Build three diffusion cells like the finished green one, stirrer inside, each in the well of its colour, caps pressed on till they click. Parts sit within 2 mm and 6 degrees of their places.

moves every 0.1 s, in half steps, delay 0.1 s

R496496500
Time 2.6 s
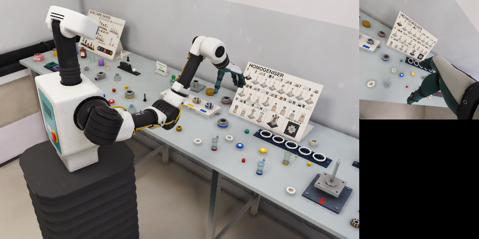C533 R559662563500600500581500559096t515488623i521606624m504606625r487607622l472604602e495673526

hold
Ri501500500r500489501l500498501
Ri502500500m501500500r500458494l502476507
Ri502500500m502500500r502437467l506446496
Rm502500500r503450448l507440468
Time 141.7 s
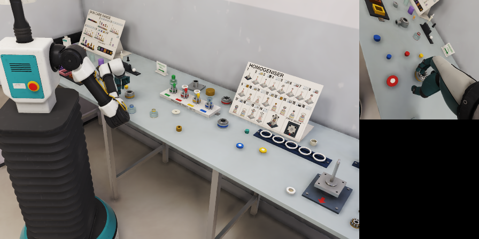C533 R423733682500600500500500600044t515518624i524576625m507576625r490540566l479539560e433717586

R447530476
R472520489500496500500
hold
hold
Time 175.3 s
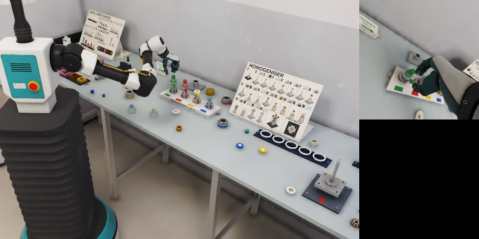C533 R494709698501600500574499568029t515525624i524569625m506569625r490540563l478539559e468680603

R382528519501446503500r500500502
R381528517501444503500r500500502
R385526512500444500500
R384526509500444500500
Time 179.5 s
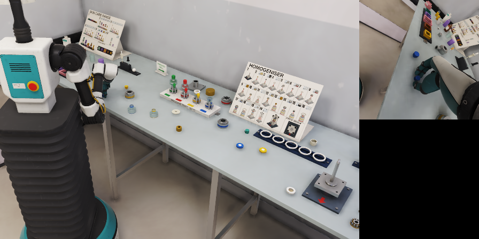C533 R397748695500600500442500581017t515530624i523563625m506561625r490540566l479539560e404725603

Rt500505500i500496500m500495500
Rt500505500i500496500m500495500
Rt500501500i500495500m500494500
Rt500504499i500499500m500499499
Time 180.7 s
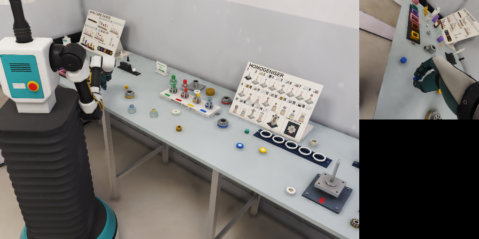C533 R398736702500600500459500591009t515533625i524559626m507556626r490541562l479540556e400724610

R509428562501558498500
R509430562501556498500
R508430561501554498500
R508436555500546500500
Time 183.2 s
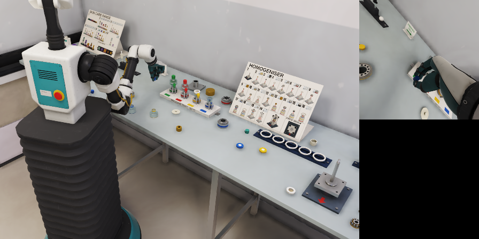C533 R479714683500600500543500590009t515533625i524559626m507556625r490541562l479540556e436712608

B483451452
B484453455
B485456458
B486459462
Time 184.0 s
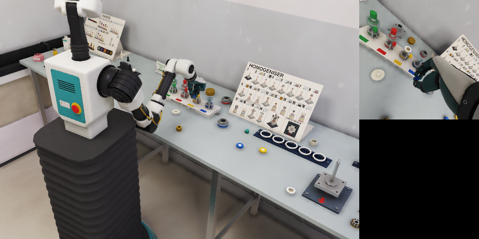C533 R532714637500600500562500578009t515533625i524559626m507556625r490541562l479540556e472711572

B495486487
B497492492
hold
hold
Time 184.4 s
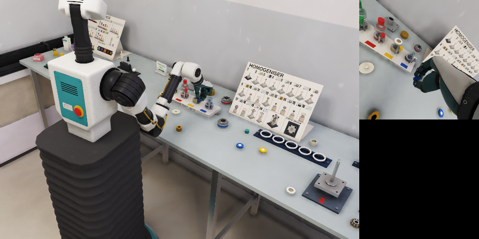C533 R538714629500600500565500576009t515533625i524559626m507556625r490541562l479540556e478711565

Rt501506499m499498500r500500499l500500499
hold
hold
hold
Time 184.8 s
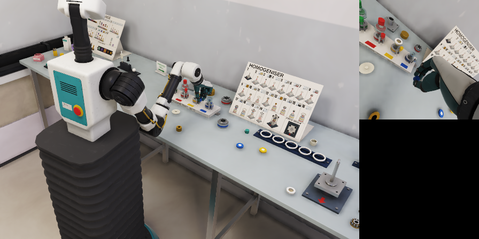C533 R538714629500600500565500576009t516533625i524559626m506556626r490541561l479540556e479711565

hold
hold
hold
R507496515500510500500
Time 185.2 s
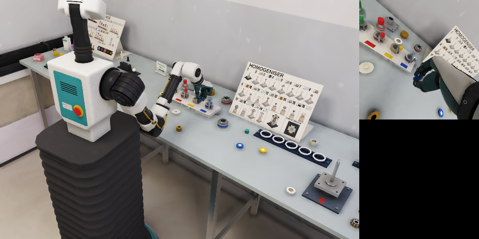C533 R538714629500600500565500576009t516534625i524559626m506556626r490541561l479540555e479711564

R519496529500522500500
R530496548500540500500
R536496557500554500500
R539496564500566498500
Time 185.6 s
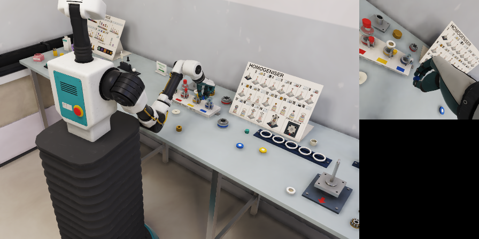C533 R543714635500600500577500564009t516534625i524559626m506556626r490541561l479540555e479708569

R543498566500572498500
R541506564500568498500
R538514559502560498500
R527526542502542498500
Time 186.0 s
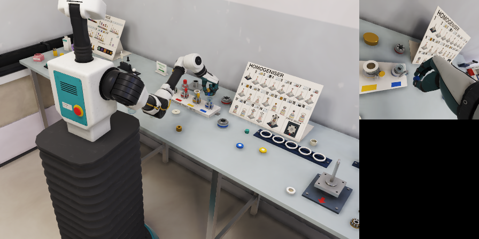C533 R552715649500600499598501520009t516534625i524559626m506556626r490541561l479540555e484694582

R516530526502524498500
R506522511
hold
hold
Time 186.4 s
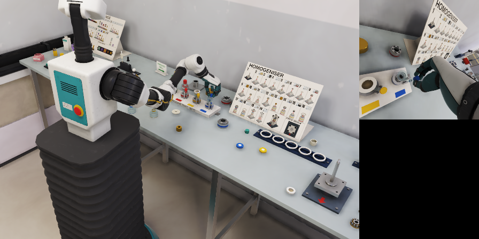C533 R554720652500600500600500510009t516534625i524559626m506556626r490541561l479540555e486690585

hold
Rt499505498
R498500498
R499506496
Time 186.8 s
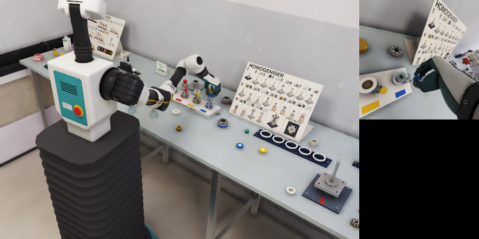C533 R554720652500600500599500510009t515533625i524559626m506556626r490541561l479540555e485690585

R501514496
R501522496500502500500
R500528498
R498528498
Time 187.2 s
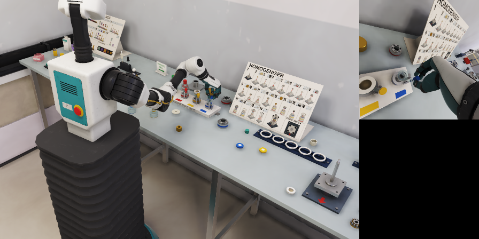C533 R555724652500600500600500509009t515533625i524559626m506556626r490541561l479540555e486690584

R498522498
R498510498
hold
R496498499
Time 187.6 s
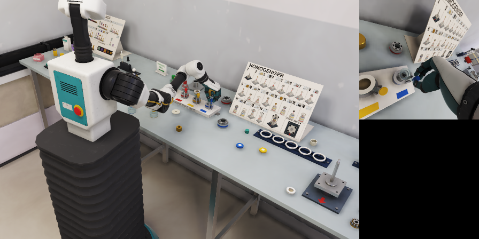C533 R555727652500600500600500509009t515533625i524558626m506556626r490541561l479540555e486692583

hold
hold
Rt501503499i500498499m500499499
R498496500t501500500i500500501m500499500
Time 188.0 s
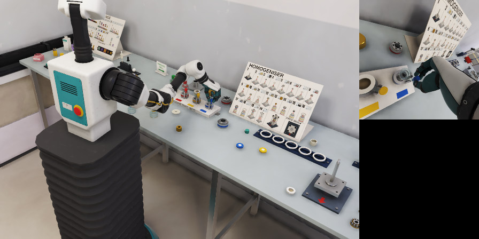C533 R555728652500600500600500509009t515533625i524558626m506556626r490541561l479540555e486692583

R498494500t500498500i500503500m500502500
R498492500t500496500i500505500m500505500
R496486501t500494499i500507499m500510499r500500501l500500501
R496478501t500497500i500504500r500500502l500500502
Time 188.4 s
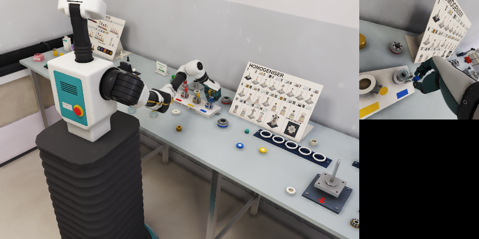C533 R555727652500600500600500509016t515530625i524562626m506559626r490541561l479540555e486691583

R494474503t500499500m500504500r500499503
R496474503t500502500r500500502l500500502
R496482501r500500502
Rt500501500r500500502
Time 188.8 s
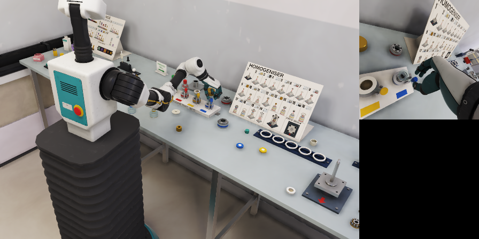C533 R555723652500600500600500509021t515529624i524565626m506565626r490540564l478540558e486690584

Rl500499501
hold
hold
Rl501500501
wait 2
R496494499
hold
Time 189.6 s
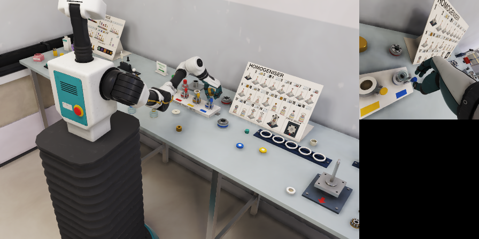C533 R555723652500600500600500509021t515529624i524565626m506565626r490540566l479539560e486690584

hold
hold
Rt500505500i500493500m501494500
hold
Rt500505500i500493499m500494499
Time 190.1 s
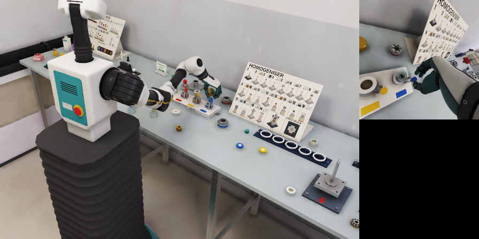C533 R555723652500600500600500509015t515531624i524561626m506562626r490540566l479539560e486690584

Rt500505500i500493499m500494499
Rt500504500i500494500m500494500
Rt500505500i500495500m500495500
Rt500505500i500496500m500495500
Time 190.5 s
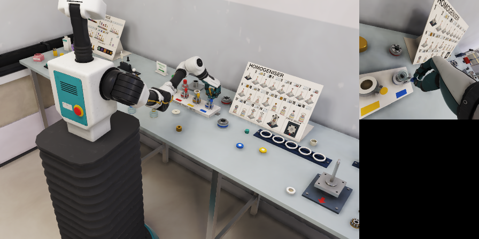C533 R555723652500600500600500509002t515537625i524553626m507554625r490540566l479539560e486690584

Rt500505500
R498498498t500503499i499498499m500498499
R498502498t500507497i499496498m499496498r500500498l500500498
R498508498t500505498i499497499m499497499r500500497l500500497
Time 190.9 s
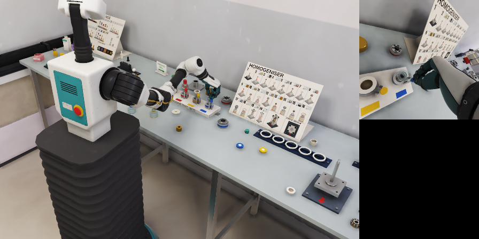C533 R555723652500600500600500509000t515541625i524551625m507551625r490540566l479539560e486690584

R497512496
R499512492m500498499r500500497l500500497
R497512494r500501498l500501498
R498514498t501508497i499496498m500498499r500501498l500501498
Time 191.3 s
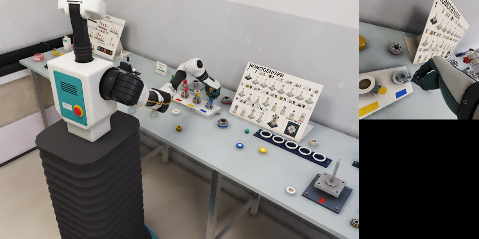C533 R555725651501600500600499509000t515541624i523550625m506549624r490540562l479539556e486691584

R496514501r500501498l500501498
R496516501t501509497i499495498m500497499r499500497l500501498
Ri499496499r499500497l500501498
Rr500501497l500501498
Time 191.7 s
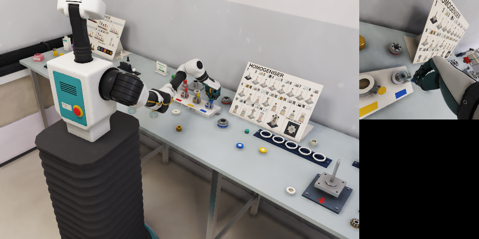C533 R555725651501600500600499509000t514541624i524549625m506548624r490541559l478541554e486691583

R496506501l500501498
R496498501
R495488505r500501499
R495480507
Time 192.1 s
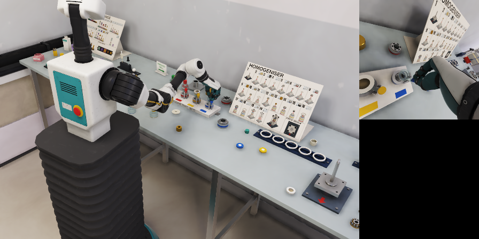C533 R555725651500600500600500509000t514541624i524549625m506549624r490542557l478542551e486691583

R495480505t501508498i499498499m500498499
Ri499497499m500497499
R496492499
Ri499497499
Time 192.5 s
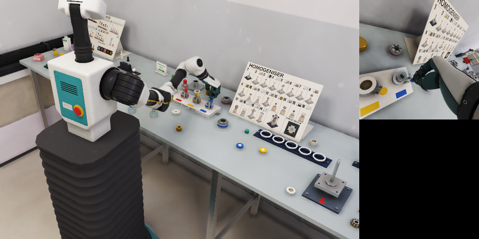C533 R555723652500600500600500509000t515542624i524550626m507550625r490543556l478542551e486690584

Rt501506498i499498499m499498499r500500501l501499501
Rr500499502l501499502
Rr500499503l501499502
R497494496t501507498
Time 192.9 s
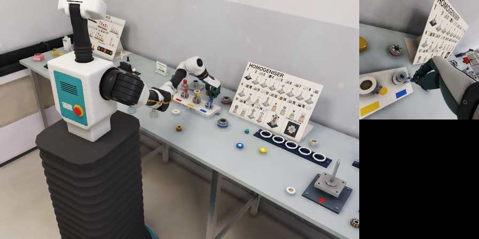C533 R555723652500600500600500509000t515542624i523550625m506550625r490542558l479541553e486690584

R503482483t500499499i500504500m501504500r500500502l500500502
R514472463500502500500t500485501i502516501m501515501r500498503l500500503
R534476425500506500500t500477501i502522500m501527502r500497504l500499503
R549490394500510500500t500478500i500517500m500520500l500500503
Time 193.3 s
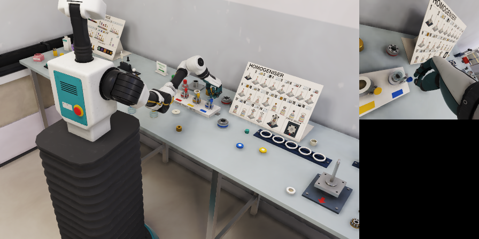C533 R556720648500600500600500509010t515535625i524560626m507559626r490540561l479541555e486692583

R561504368500514500500i499512499m500512499r500500502l500500502
R564508362500516500500l500500502
R564512360498518500500r500501501
R564512360498520500500r500501501l500499501
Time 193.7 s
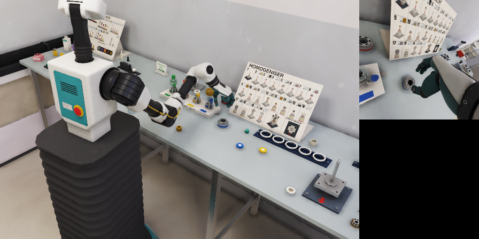C533 R568721624500600501600500500044t515518624i524575625m507576625r491539564l479540558e493702570

R564512362500520500500r500501501
R564510362500522500500r500501501
R564510360500522500500
R564510360498524500500
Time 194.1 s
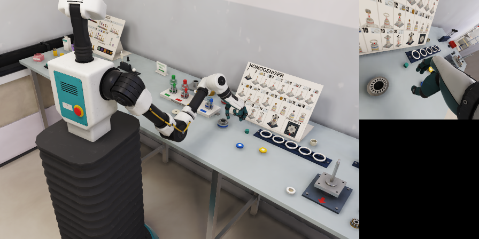C533 R581724598500600501599500486045t515517624i524576625m507577625r491540565l478539559e503708551

R564512360498522500500
R564512362500524500500
R564512360500524498500
R562510362500524498500
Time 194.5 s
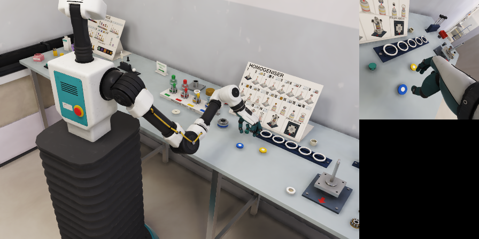C533 R593727571500600500596500471045t515517624i524576625m507577625r491541566l478539559e515707527

R564510362500522500500
R564510362500522500500
R564510360500520500500
R564512360498520500500
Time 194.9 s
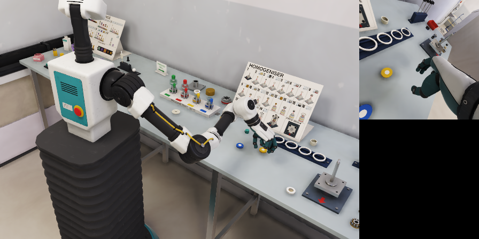C533 R607730542500600500590500456045t515517624i524576625m507577625r491541566l478539559e525692497

R566510359500518500500
R564512362500518500500
R561512366500514498500
R553516382500512498500
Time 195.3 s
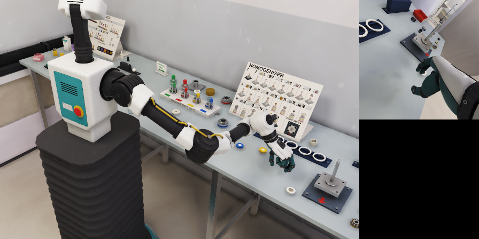C533 R619733519499600500585501447045t515517624i524576625m507577625r491541566l478539559e529680486

R540522410
R526526439
R510518472498502500500
R501506492
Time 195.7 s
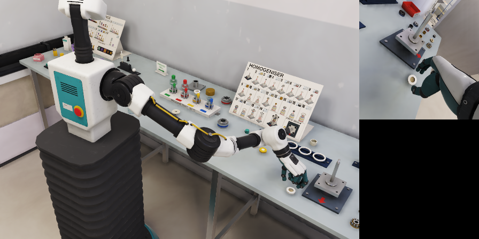C533 R626738502500600501583501444045t515517624i524576625m507577625r491541566l478539559e530677485

hold
R494496501500500498500
hold
hold
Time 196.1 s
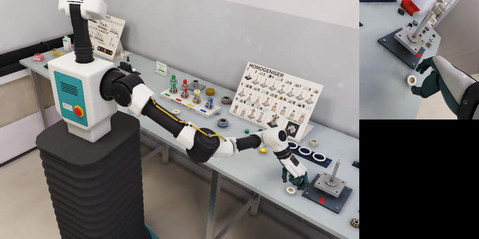C533 R626738502500600500582500443045t515517624i524576625m507577625r491541566l478539559e530678486

hold
hold
hold
R496494503
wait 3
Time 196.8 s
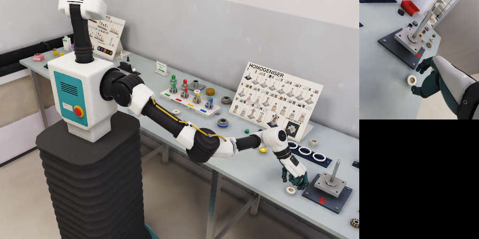C533 R627738502500600500582500443045t515517624i524576625m507577625r491541566l478539559e530678486

R496506501
R496520501
R496534501
R496540499
R496536501
